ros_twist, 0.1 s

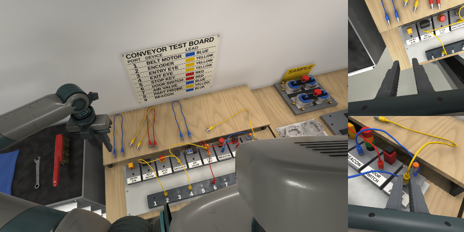R 400 -334 934, 67 38 -64, 50 -86 0, 13. L 428 360 1210, -16 3 -99, -17 -99 0, 30. Base. Camera 78 122 1861, 54 -7 -84, -23 -97 -6

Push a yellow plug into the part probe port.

right_twist: {linear: {x: 0.000, y: 0.000, z: 0.000}, angular: {x: 0.00, y: 0.00, z: 0.00}}
right_gripper: {position: 0.000}
left_twist: {linear: {x: 0.000, y: 0.000, z: 0.000}, angular: {x: 0.00, y: 0.00, z: 0.00}}
left_gripper: {position: 0.030}
cmd_vel: {linear: {x: 0.000, y: 0.000}, angular: {z: 0.00}}
